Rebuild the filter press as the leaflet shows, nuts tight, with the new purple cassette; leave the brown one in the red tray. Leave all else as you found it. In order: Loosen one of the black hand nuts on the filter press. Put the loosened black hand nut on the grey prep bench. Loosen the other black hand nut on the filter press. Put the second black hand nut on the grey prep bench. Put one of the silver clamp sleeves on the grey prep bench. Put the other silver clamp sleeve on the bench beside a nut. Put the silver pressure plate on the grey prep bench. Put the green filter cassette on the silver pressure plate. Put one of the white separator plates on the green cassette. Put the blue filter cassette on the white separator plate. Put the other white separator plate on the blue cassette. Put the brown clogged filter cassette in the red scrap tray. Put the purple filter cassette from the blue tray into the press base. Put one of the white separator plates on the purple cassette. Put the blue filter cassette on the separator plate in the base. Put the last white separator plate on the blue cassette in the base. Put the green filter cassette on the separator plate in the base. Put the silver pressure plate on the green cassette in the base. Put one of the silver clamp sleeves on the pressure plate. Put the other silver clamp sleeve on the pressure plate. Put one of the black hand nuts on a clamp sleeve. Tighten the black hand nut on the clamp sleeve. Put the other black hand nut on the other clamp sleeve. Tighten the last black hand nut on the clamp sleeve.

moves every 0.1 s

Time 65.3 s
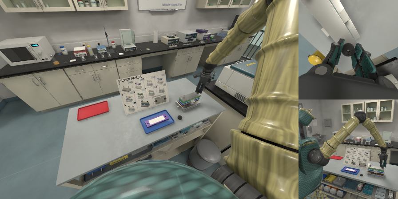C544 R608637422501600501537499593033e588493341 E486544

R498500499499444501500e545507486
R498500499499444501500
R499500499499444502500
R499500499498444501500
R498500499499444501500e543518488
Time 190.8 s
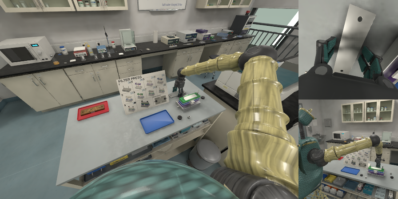C544 R573671451500600500542500409076e616548359 E486544

hold
R499500499500500500460
R499500500500500500460
R499499500500500500460
R499499500501500500460
R499497500500500500490
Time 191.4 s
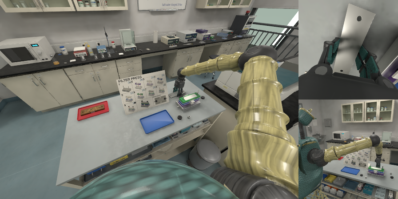C544 R573671451500600500542500409056e616548359 E486544

R500489500500500500490
R500477498501500500490e509491492
R503462491
R506450482
R510449475
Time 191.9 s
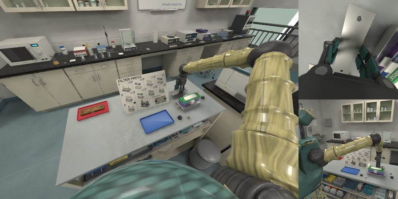C544 R575658447500600501542500409056e621541353 E486544

R512455470
R514460467499501500500e531482468
R515461466e532486466
R516463465
R515464463
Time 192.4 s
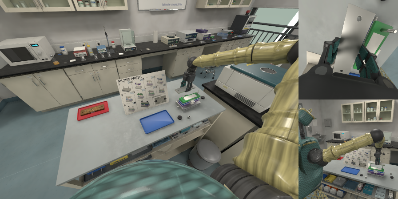C544 R583639430500600501542501409056e637531335 E486544

R515466461
R517470459e533500460
R519478458
R518488459
R512501470499501500500
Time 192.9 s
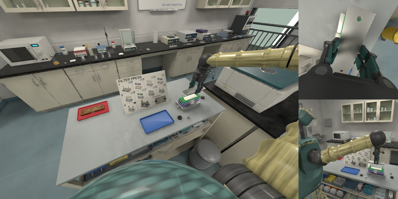C544 R592627409500600501542501409056e655532313 E486544

R505511484
R500509494
hold
hold
R498494498
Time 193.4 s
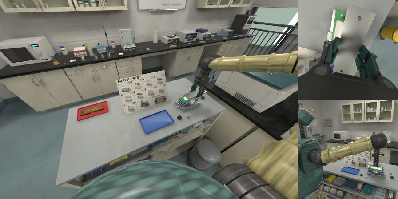C544 R593632405500600500541500409056e656534311 E486544

hold
hold
hold
R499496500
hold
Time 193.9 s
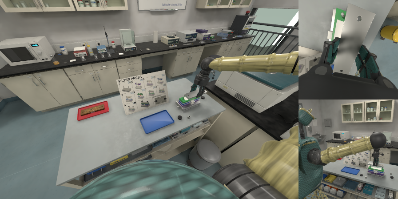C544 R594631405500600500541500409056e657534311 E486544

hold
hold
hold
R494496508
R490498518e486495518
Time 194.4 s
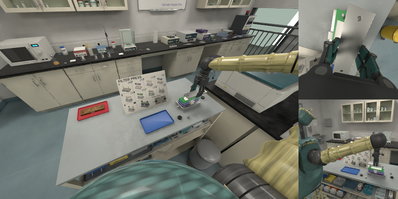C544 R593631407500600500541500409056e655533313 E486544

R488501521
R490503517
R495502509
R499504502
R500507499
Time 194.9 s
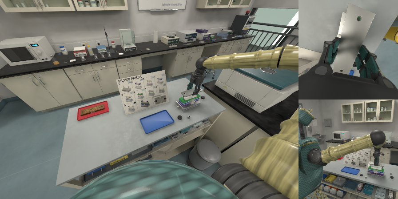C544 R590635414500600500541500409056e650531321 E486544

R499509499
R499510499
R499510499
R499505499
hold
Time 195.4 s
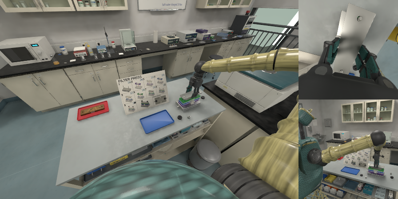C544 R590641414501600500541500409056e649532323 E486544

hold
R498495499
R498493499
hold
hold
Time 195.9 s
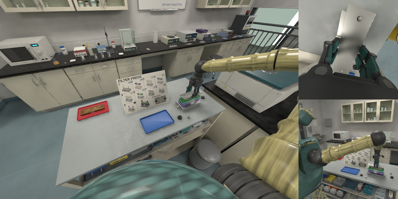C544 R590640414500600500541500409056e649532322 E486544

R499498499
R499500499e502505501
R499500499e502505501
Re501502500
hold
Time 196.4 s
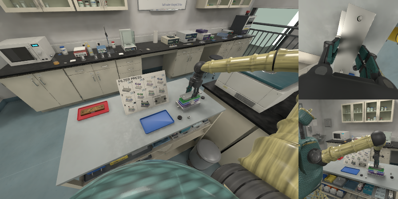C544 R590641414501600500541500409056e649533323 E486544

hold
R499495500
R499492500
hold
hold
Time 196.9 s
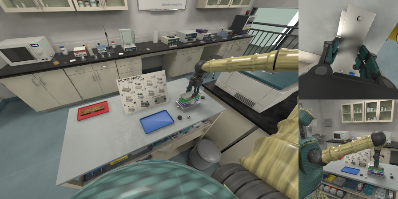C544 R590640414500600500541500409056e649533322 E486544

R498498499
R498500499
R499500499
hold
hold
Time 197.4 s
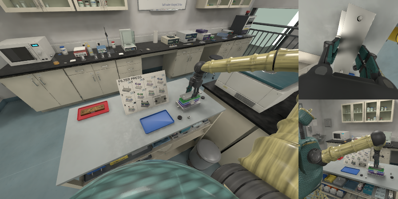C544 R590641414501600500541500409056e649533323 E486544

R500496499
R501494499
R501495499
R499497499
hold
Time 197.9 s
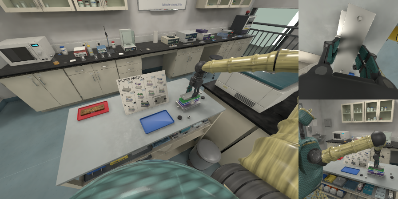C544 R590641414500600500541500409056e650534322 E486544

R497497500
R497496500
R497496500
R497496500
R496496501
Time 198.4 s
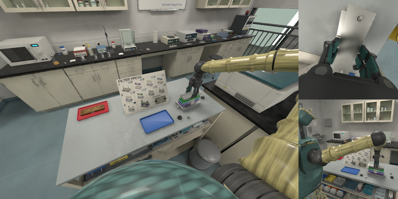C544 R590642414500600499541499409056e649533323 E486544

R497496500
R499496500
hold
hold
R499503500
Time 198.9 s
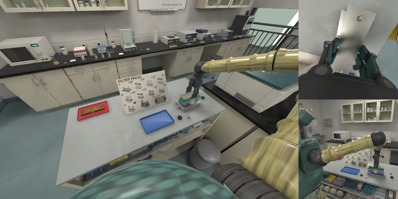C544 R590642414500600499540499409056e649533323 E486544

R499509500
R499511500
R499508500
R498503500
hold
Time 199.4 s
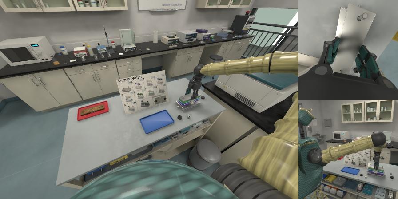C544 R590647414499600499541500409056e648535325 E486544

R499498500
hold
R499501500501499499514
hold
hold
hold
